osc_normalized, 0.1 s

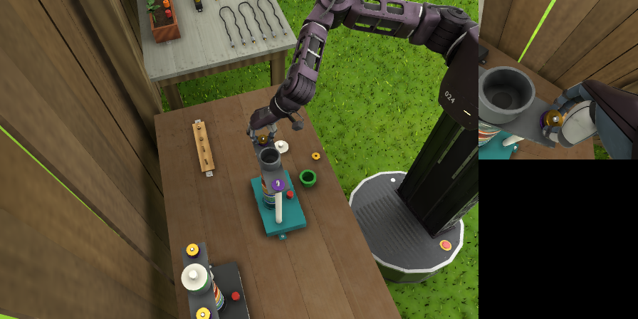R 607 -184 294, 0 0 -100, 91 -40 0, 21, tips 15 22 104, 21 56 105, 6 57 106, -8 36 47, -18 35 43. Base. Camera 826 369 1099, -13 -54 -83, -91 39 -10

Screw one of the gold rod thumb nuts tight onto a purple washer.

[-0.001, -0.004, 0.000, 0.001, -0.001, -0.006, 0.81, -0.028, -0.088, 0.031, 0.012, 0.050, 0.013, 0.006, 0.055, 0.019, 0.000, 0.000, 0.000, 0.000, 0.000, 0.000, 0.000, 0.000, 0.000]
